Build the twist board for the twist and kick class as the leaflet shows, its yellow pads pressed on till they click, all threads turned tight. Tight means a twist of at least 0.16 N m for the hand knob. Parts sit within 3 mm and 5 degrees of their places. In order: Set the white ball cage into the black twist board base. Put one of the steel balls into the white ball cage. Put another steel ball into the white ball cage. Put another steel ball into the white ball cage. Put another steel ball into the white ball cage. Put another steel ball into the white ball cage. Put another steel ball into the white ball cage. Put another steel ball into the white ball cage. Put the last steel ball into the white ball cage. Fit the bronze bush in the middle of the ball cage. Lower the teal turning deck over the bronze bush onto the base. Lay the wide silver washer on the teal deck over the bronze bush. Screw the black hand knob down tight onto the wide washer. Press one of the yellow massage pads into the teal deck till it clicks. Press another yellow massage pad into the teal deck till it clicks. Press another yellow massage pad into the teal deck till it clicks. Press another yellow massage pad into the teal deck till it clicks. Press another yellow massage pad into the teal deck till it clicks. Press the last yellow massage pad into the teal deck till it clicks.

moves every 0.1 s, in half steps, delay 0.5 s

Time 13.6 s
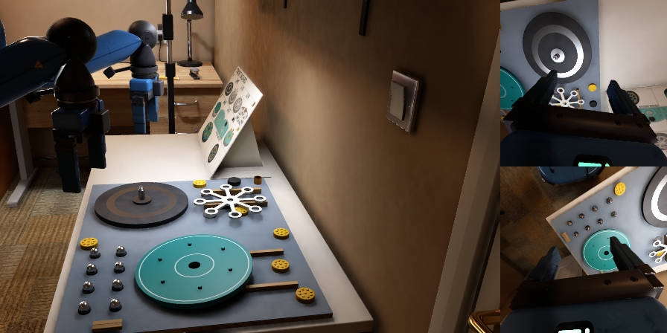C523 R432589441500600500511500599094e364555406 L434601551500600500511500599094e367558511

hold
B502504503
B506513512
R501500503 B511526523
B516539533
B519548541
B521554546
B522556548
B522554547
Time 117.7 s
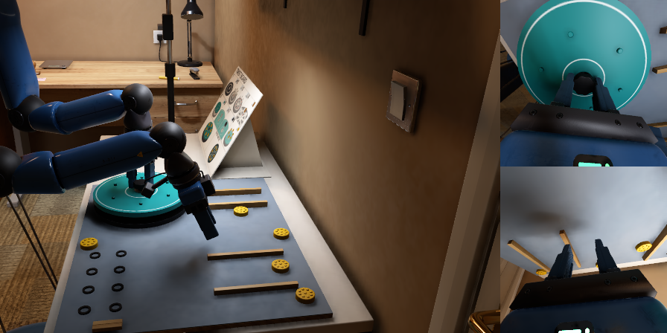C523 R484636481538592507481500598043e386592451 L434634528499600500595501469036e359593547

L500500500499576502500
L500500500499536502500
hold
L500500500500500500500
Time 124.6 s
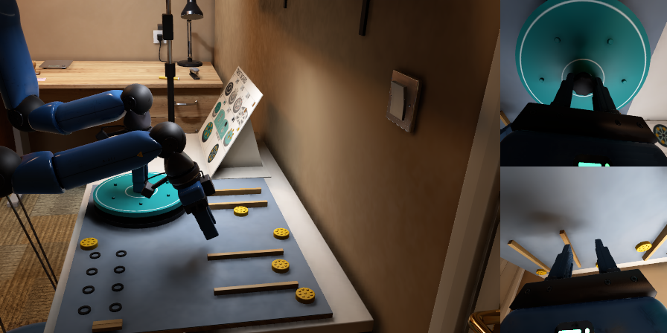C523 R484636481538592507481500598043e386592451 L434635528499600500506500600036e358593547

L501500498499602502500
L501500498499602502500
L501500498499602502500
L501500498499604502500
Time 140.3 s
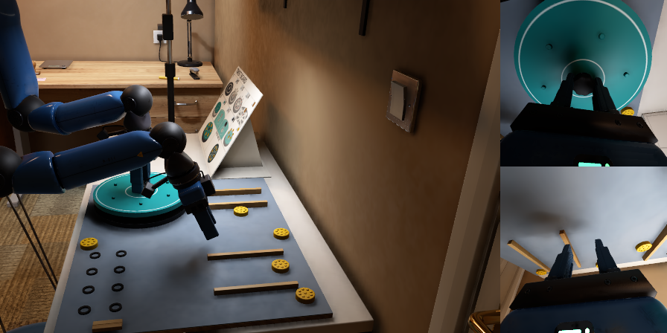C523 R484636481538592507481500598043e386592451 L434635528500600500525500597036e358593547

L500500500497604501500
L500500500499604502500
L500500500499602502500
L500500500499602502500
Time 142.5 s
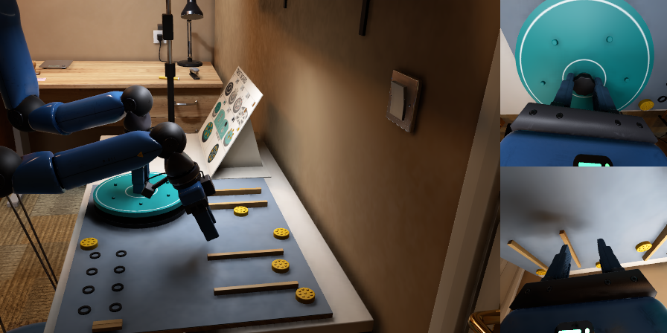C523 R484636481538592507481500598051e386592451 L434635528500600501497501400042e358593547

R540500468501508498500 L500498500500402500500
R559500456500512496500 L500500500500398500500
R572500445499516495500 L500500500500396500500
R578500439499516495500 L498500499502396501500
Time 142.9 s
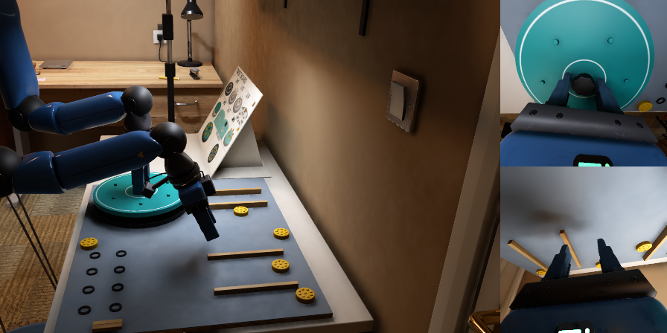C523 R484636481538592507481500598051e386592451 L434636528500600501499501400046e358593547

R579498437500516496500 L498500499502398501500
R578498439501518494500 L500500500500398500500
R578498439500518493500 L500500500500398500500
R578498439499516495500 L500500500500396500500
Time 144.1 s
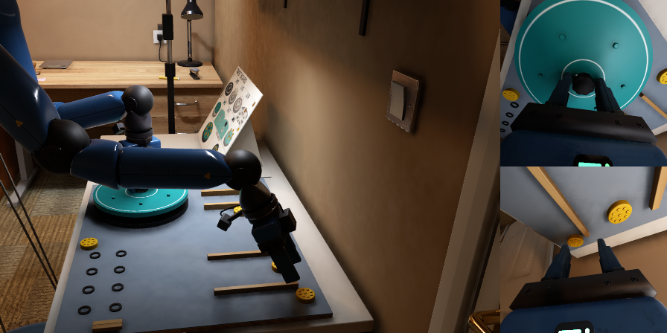C523 R529637446548587494514500599051e420576447 L434635528499600499571501571046e358593547

L500500500500398500500
L500500500500398500500
L500500500500398500500
L500500500500398500500
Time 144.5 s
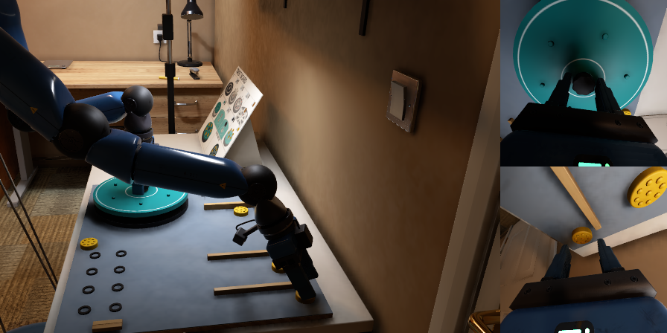C523 R535642441549587491518500598051e430568445 L434636528500600500500500600046e358593547

L499500502500396500500
L499498502501396498500
L500498500501398498500
L498500499500398500500
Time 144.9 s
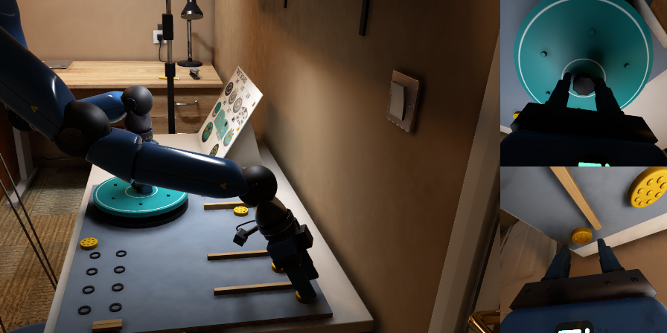C523 R535642441549587491518500598051e430567445 L434636528500600500430500571046e358593547

L500500500500396500500
L500500500500404500500
L500500500500442500500
L500500500500480500500
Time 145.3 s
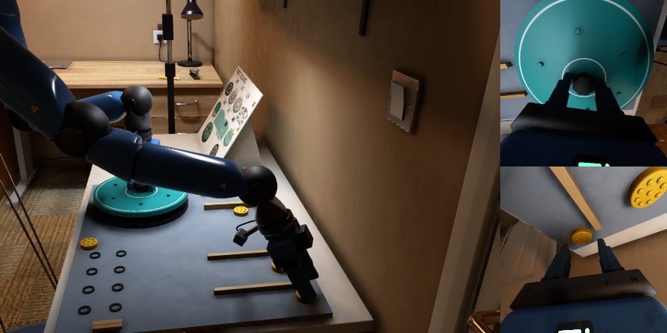C523 R535642441549587491518500598051e430567445 L434635528500600500400500500046e358593547

L500498500
hold
L498500499500500500487
hold
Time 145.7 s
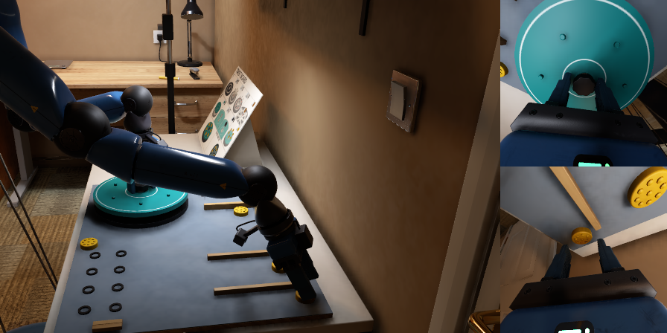C523 R535642441549587491518500598051e430567445 L434636528500600500425500434046e358593547

hold
hold
hold
L500498500
R498500499 L500498500500508500500
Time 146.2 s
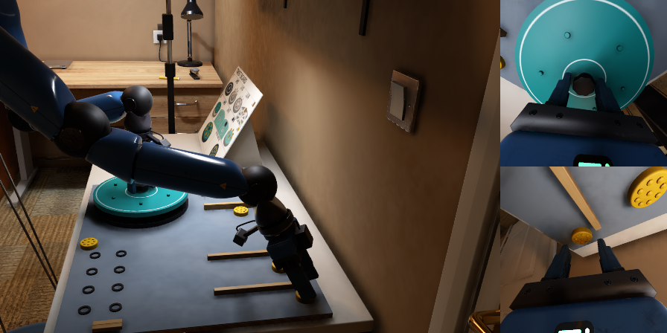C523 R535642441549587491518500598051e430567445 L434636528500600500427500431046e358593547

R498506499500502500500 L500498500500546500500
R498514499 L500498500500588500500
R500518500 L500498500500604500500
R500516500 L500498500500608500500
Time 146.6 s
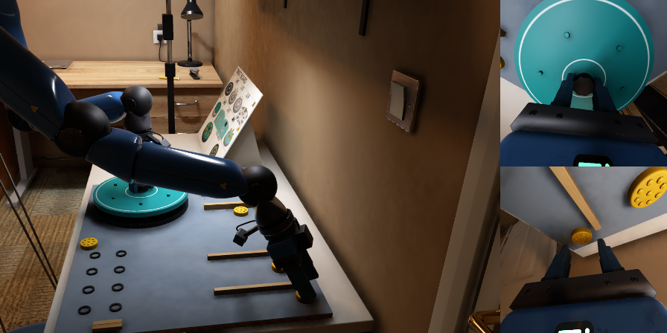C523 R535642441549587491518500598051e430567445 L434636528500600500427500431036e358593547

R500508500 L500498500500608500500
L500498500500608500500
L500498500500608500500
L500498500500608500500
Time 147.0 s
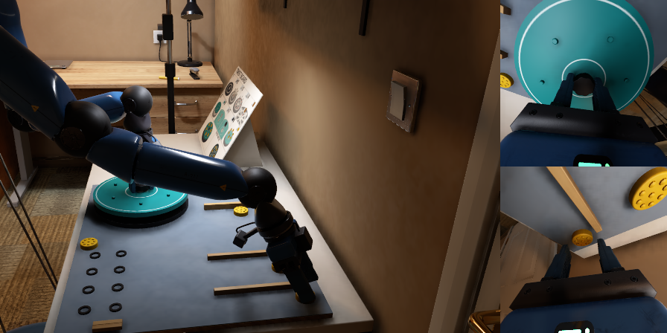C523 R535643441549587491519500598051e431567445 L434636528500600500408500460036e358593547

L502498501499608502500
L502498501499608502500
L502498501500608500500
L500498500500608500500
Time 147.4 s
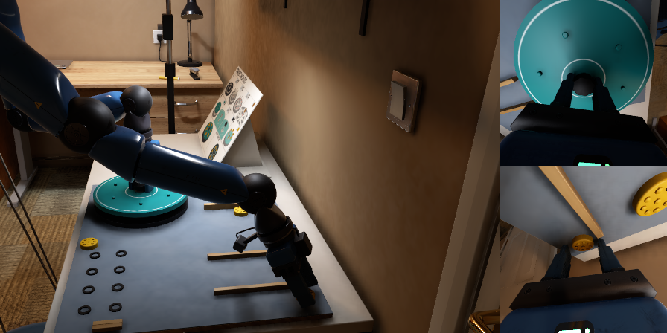C523 R535646441549587491519500598051e432565445 L434636528500600500408500540036e358593547

L501498498500608500500
L501500498500608500500
L501500498497608501500
L501500498499608502500
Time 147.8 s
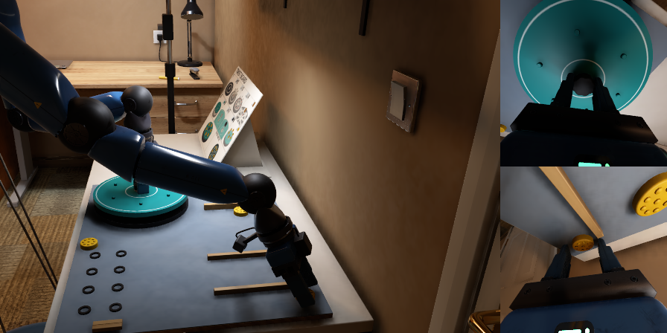C523 R535646441549587491519500598051e432565445 L434636528500600500467500594036e358593547

L501500498500608500500
L501500498499608502500
L501500498499608502500
L501500498497608501500
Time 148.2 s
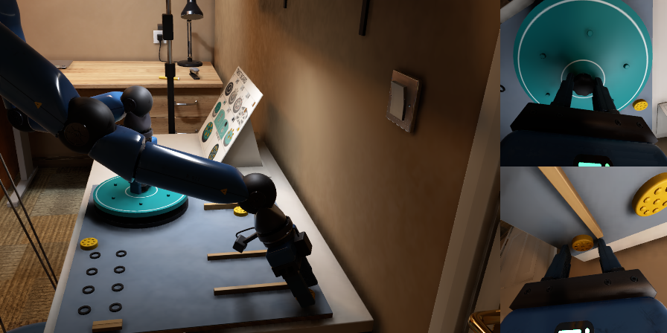C523 R535646441549587491519500598051e432565445 L434636528500600500547500588036e358593547

L501500498499608502500
R500500500 L500500500499608502500
L500500500499608502500
L500500500500600500500
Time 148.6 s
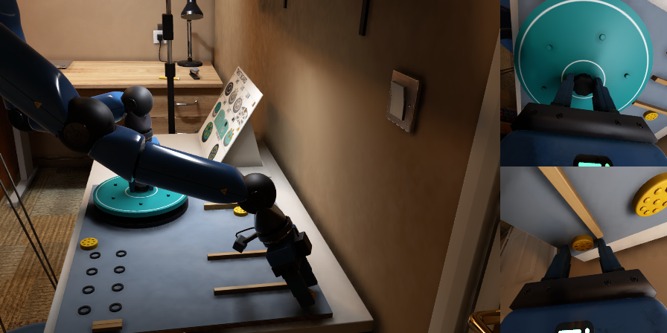C523 R535646441549587491519500598051e432565445 L434636528499600500597501526036e358593547

L500498500500564500500
hold
L498500499500508500505
hold
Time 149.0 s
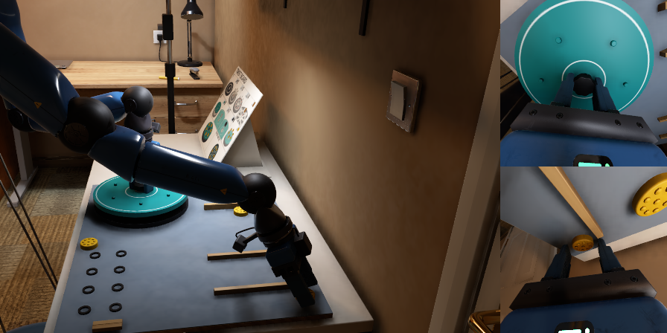C523 R535646441549587491519500598051e432565445 L434636528499600500585501447036e358593547

hold
hold
hold
hold
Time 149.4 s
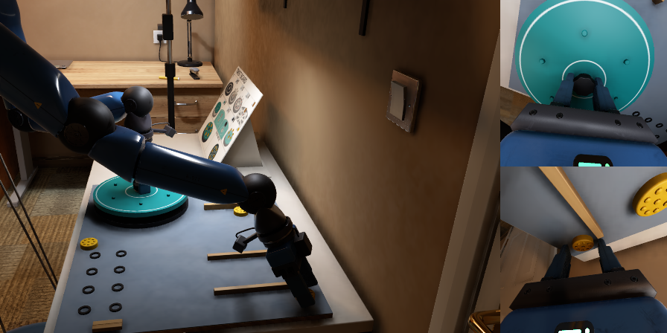C523 R535646441549587491519500598051e432565445 L434636528499600501552501415037e358593547

hold
R500498500498500499460 L498500499499504502510
R500498500498500499460
R498500499500500500460
R500500500500500500460
R500500500500500500490 L500498500
R500500500500500500490
R497492501500500500490 L502498501500484500500
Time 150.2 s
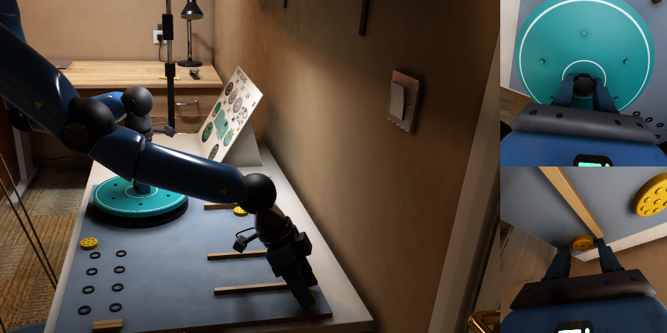C523 R535646441549587490519500598051e432565445 L434636528499600501551501414037e358593547

R496478502 L500500500500454500500
R486464512 L500500500501436498500
R466456526500496500500 L498500499501430498500
R442458540500492500500 L498492499500444500500
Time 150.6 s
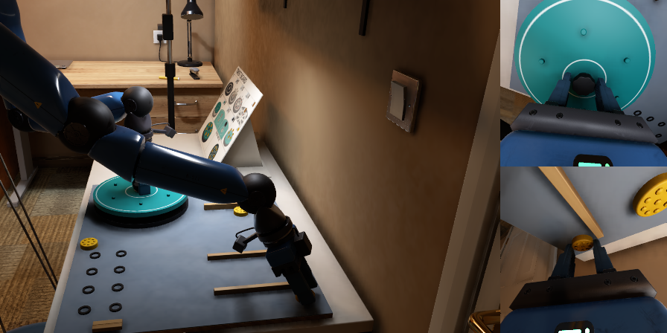C523 R535646441549587490519500598036e432565445 L434636528499600501550501414047e358593547

R424466555500490500500 L500478500500474500500
R414476563500490500500 L512466500497488501500
R410486566500490500500 L532460498493488500500
R410492566502490501500 L550468494488482500500
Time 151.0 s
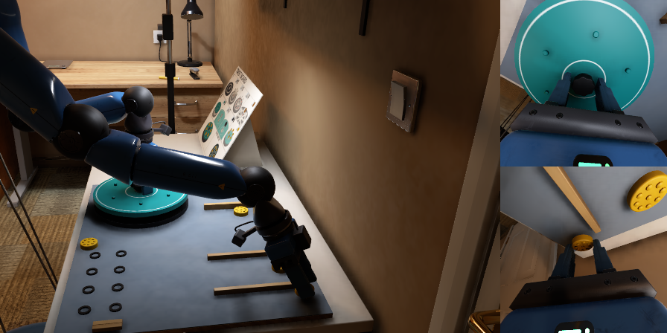C523 R534642442549587490519500598036e428570446 L434636528499600501573501432047e358593547

R410494566502488501500 L564484494484474500500
R410496566500488500500 L573500494481468500500
R409496567500488500500 L576508494481468500500
R409494567500488500500 L576512494482468499500
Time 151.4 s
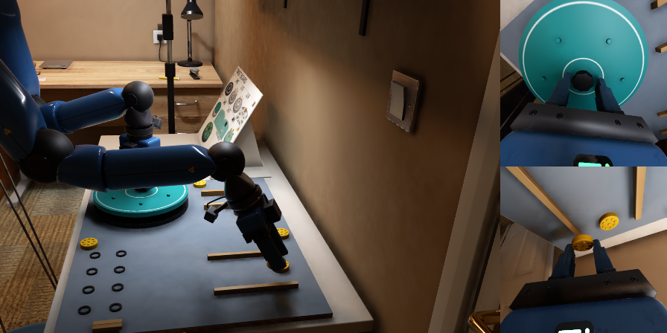C523 R518634453550586494512500599036e410583448 L435632528499600500589501454047e360593546

R409494567502490501500 L576514494482468499500
R409494567502490501500 L576514494482468499500
R410494566500488500500 L577512495482470499500
R409496567500488500500 L578512493482470499500
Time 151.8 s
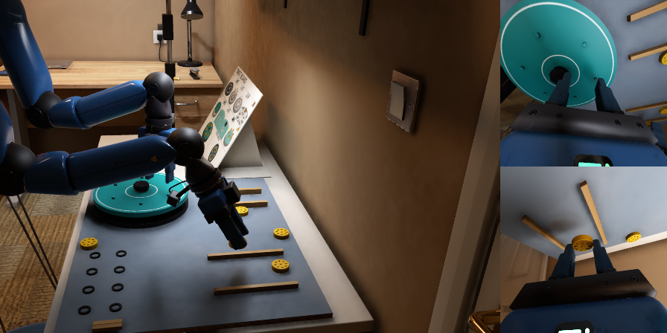C523 R498632467550586498504500600036e392590450 L448628527500599488596497472047e372590546

R409496567501488503500 L578512493482468499500
R409494567501488503500 L577514495482468499500
R410494566500488500500 L577516495482468499500
R414498563500490500500 L575520495482468499500
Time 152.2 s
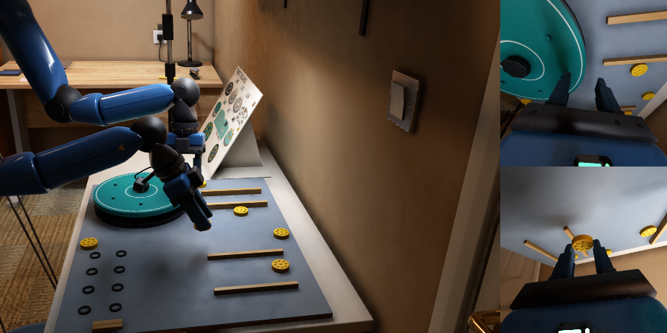C523 R481631480550586502497500600036e377593449 L463630526503597476600495493047e384585547

R423502557502490501500 L573526494483470497500
R440508543502492501500 L559530495488476497500
R464516525 L533530499494486499500
R483516513 L514522499497494498500
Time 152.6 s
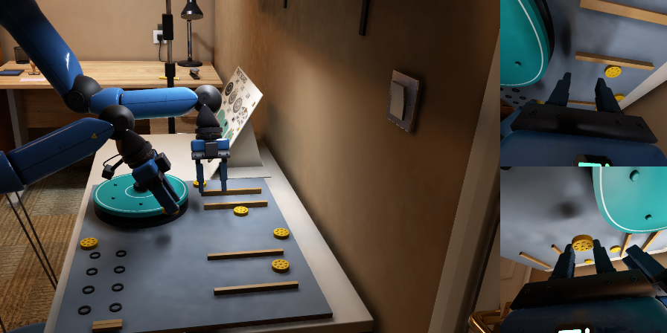C523 R459629496549587506487500599036e367594445 L483634524511592463598496521047e396579548

R494508506500498500500 L504510500498498499500
hold
hold
hold
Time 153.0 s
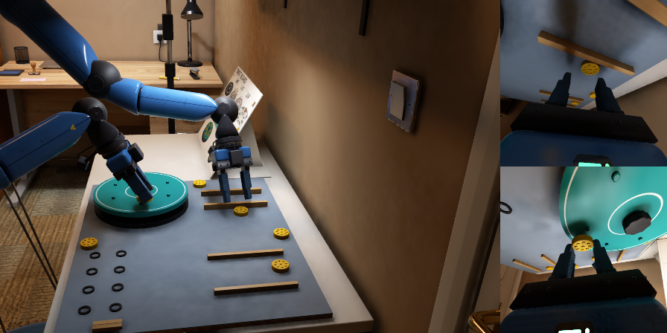C523 R442629508549587510481500598036e363594441 L498639523520587456591500542047e408569549

R501506498 L499506497
R503512499 L499514497
R504518500 L501516498503500499500
R503520502 L500516500
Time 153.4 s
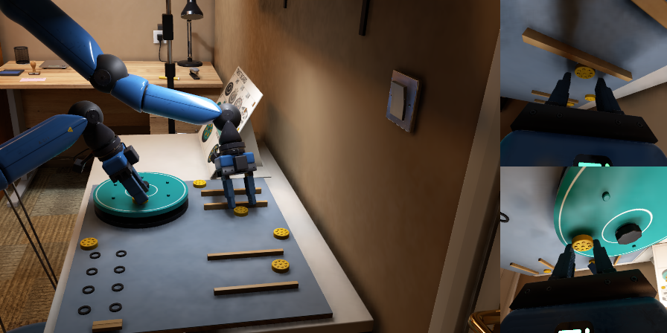C523 R440632509549587510480500598036e363594441 L500642523522586455590501544047e411566550

R502520501
R501526498
R502528497
hold
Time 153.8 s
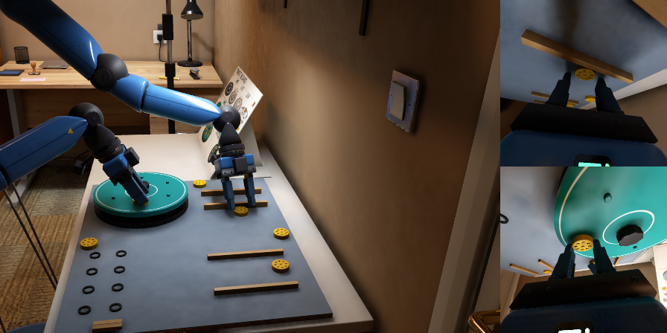C523 R440633509549587510480500598036e363594441 L500644523522586455590500544047e412565549

R499520495 L504504500
R496512495
R495502497
R495494497
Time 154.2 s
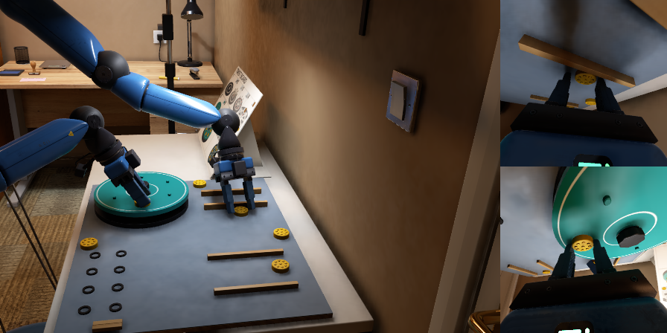C523 R441634510550586511480499598036e363594441 L499646522522587456590500544047e413564549

hold
R498494499
hold
hold
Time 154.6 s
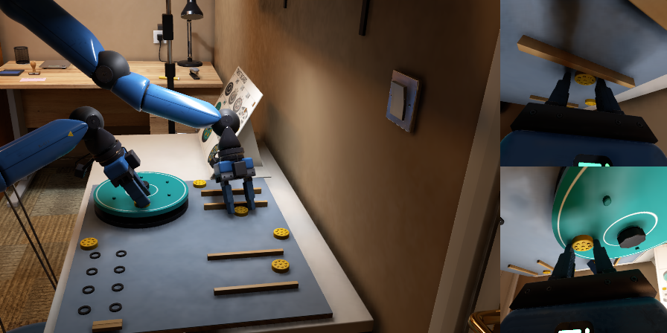C523 R441634510550586511480499598036e363594441 L500646522522587456590500544047e413564549

hold
R498496499502500501515 L498500499500500500460
L498498499500500500460
L498498499500500500460
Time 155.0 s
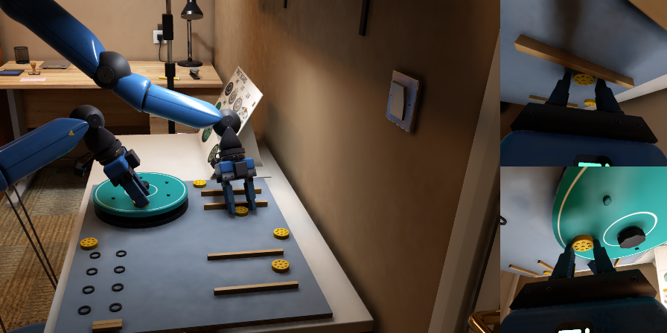C523 R440634509549587510480500598036e363594441 L500646523522587456590500544047e413564549

R498496499
L500500500500500500490
L502500501500500500490
R503496499 L500496500500500500490
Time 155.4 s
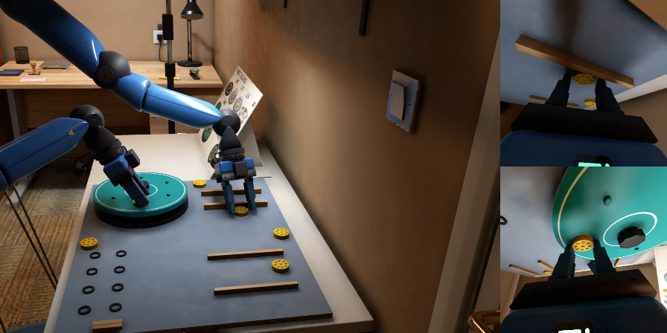C523 R440634509549587510480500598036e363594441 L500646523522587456590500544047e413564549

R506486497 L496486500
R517476491 L486472501
R536476482499500502500 L466462503
R554482471 L448458506498502499500
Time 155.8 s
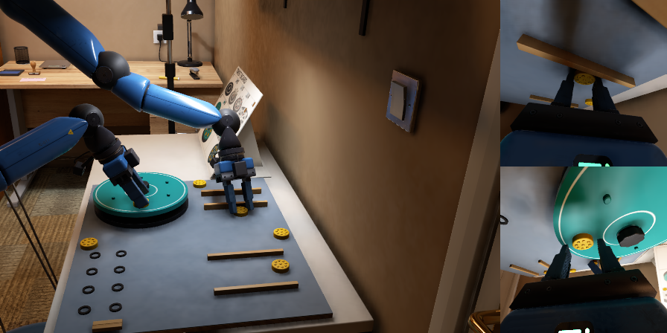C523 R440633509549587510480500598051e363594441 L500646522522587456590500544036e413564549

R572492461500500504500 L428462508498504499500
R588500452499500506500 L409466509499506502500
R597508450499502506500 L399472510499506502500
R598510448497502505500 L398478512499506502500
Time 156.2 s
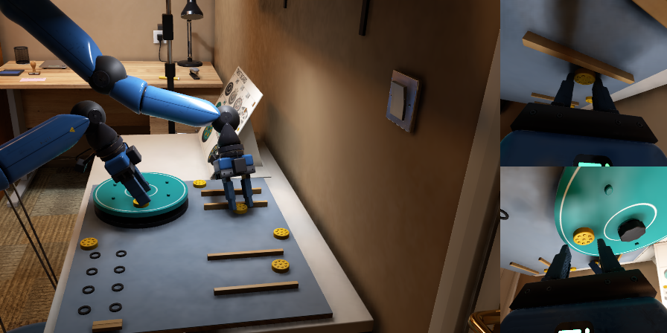C523 R442630508549587510480500598051e363594441 L499643523522587456590500544036e409568549

R598510448497500505500 L396482511499506502500
R598510448500500504500 L396484511499506502500
R598510448500500504500 L394484510499506502500
R595510449497500505500 L394484510
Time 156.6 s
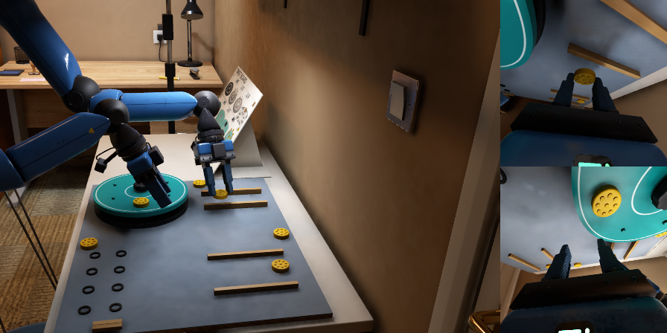C523 R458628500545588510480499598051e369594447 L483634524522587455590499543036e391582550

R595510449497500505500 L396486511499506502500
R597510450499500506500 L396488511499506502500
R597512450 L394494510499506502500
R597512450498500503500 L397500509500506500500
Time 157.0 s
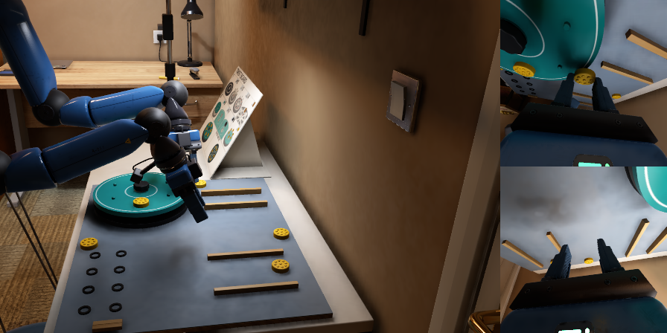C523 R480631489541591509480499598051e383592452 L461629527520587454592500539036e370591551

R587518454497500505500 L413510509500504500500
R576524461498500503500 L431522506499504502500
R549528476499500502500 L458528505
R525528489 L480526502
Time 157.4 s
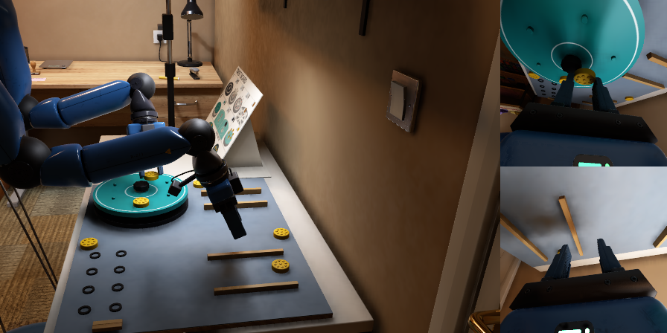C523 R501633477537593508480499598051e402586453 L438626530518587454593500536036e350594550

R508518498500500500500 L493518500
hold
R499500502
hold
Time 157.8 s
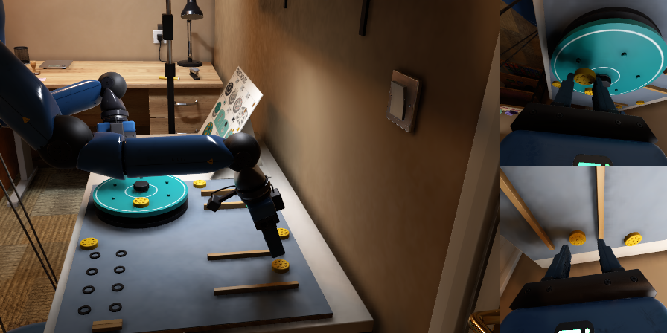C523 R519637468534594507480500598051e422574452 L420627531517587453594500533036e332593548

hold
R499508502 L500504500501500498500
R499518502 L501510498
R499522502 L500516496
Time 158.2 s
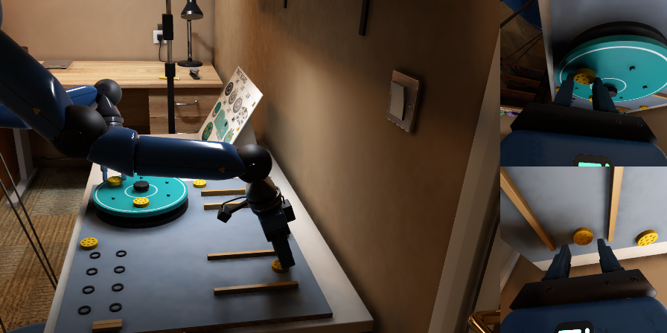C523 R524641465533594507480499598051e426571451 L416632532516587452595501532036e329593547

R499520502 L502520497
R500514500 L502522497
L500528496
L499530497
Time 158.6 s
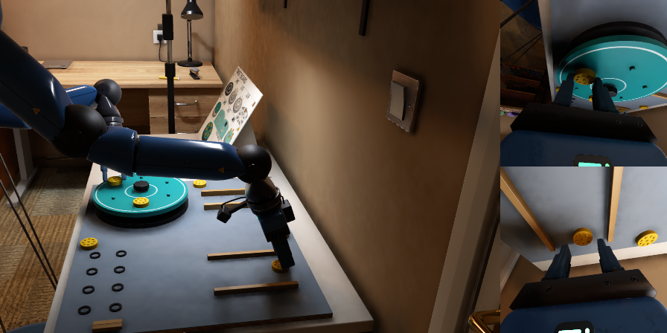C523 R524642465533594507480500598051e426570451 L416632532516587453595500532036e328593547

L501530498
L500522500
R503502502 L501514503
L500504504
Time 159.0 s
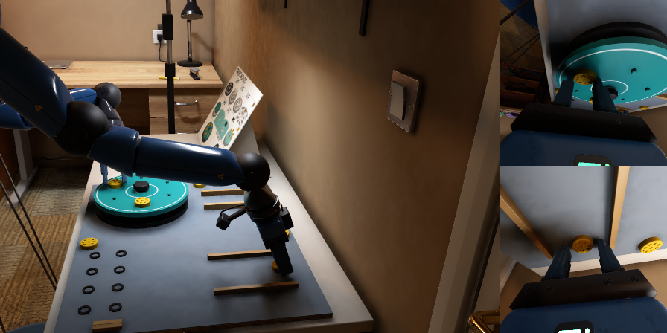C523 R523646466534594507480500598051e428569452 L416634531517586453595499532036e328592547

L500496504
L498494503
hold
L500496500
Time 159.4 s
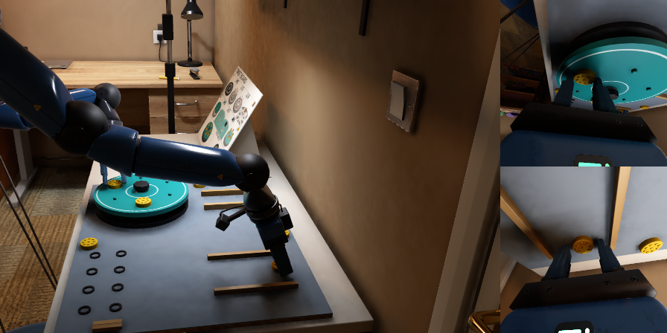C523 R523646465534594507480499598051e428569452 L416634531517586452595499532036e328593547

hold
hold
R500500500500500500460 L500498500498500499510
R500500500500500500460 L500498500498500499509
